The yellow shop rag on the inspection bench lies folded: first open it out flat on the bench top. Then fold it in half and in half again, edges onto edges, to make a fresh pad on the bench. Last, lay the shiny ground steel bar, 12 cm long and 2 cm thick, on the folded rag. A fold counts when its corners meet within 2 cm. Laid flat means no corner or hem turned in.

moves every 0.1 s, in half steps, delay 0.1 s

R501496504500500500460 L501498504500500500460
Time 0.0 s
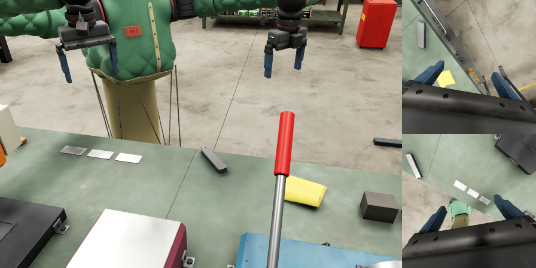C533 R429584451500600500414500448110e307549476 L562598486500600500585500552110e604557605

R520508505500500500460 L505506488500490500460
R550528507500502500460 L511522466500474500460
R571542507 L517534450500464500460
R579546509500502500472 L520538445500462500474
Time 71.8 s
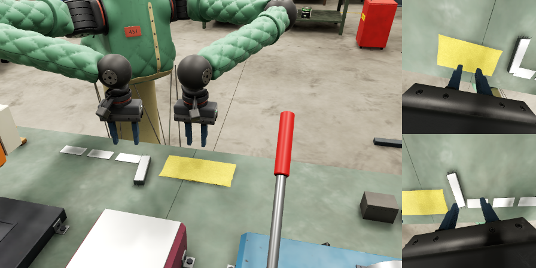C533 R445634448500600500400500505050e324545468 L496635445500600500403500523030e567568550

L503572510500502500540
L503578510500502500538
L502572508
L500560506
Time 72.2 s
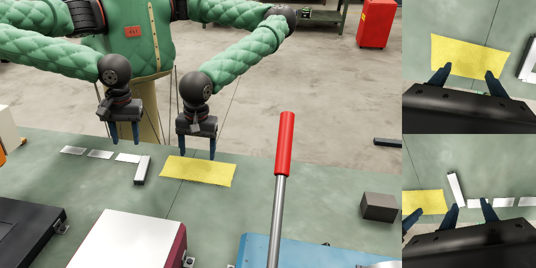C533 R445634448500600500400500505050e324545468 L496648447500600500403500525084e568575550

L499540504
L501524504
L501512502
hold
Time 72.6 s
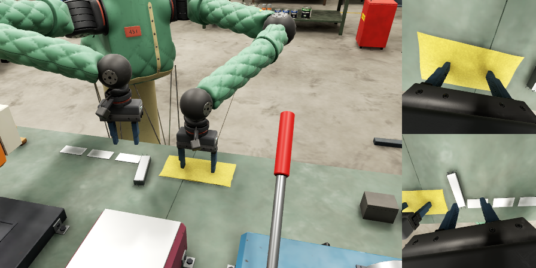C533 R445634448500600500400500505050e324545468 L496659447500600500403500525084e568581550

hold
L501502502
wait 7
L501502504
hold
hold
L501502504500500500490
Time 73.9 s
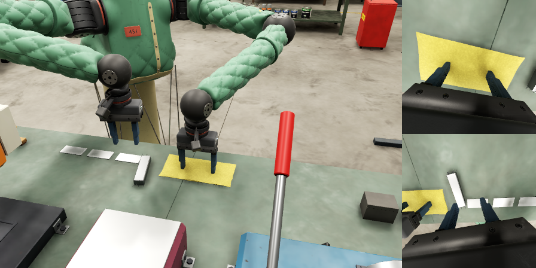C533 R445634448500600500400500505050e324545468 L496659447500600499403500525084e568581550

L501502502500500500490
L501502502500500500490
L501502504500500500490
L501502504500500500490
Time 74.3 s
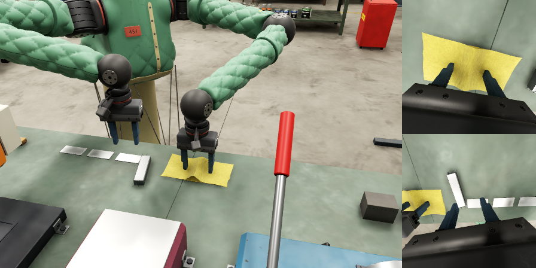C533 R445634448500600500400500505050e324545468 L496659447500600499403500525065e568581550

L501502504500500500490
L501502504500500500490
L501502504500500500490
L499502504502500499490
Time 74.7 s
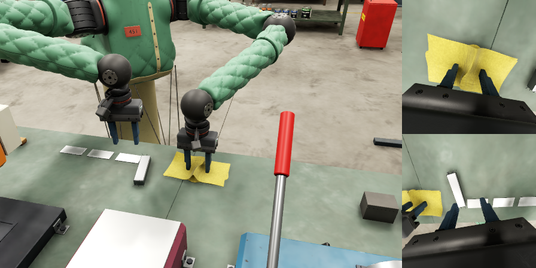C533 R445634448500600500400500505050e324545468 L496659447499600499403500525046e568581550

L499502504502500499490
L501502504500500500490
L501502504500500500490
L501502504500500500490
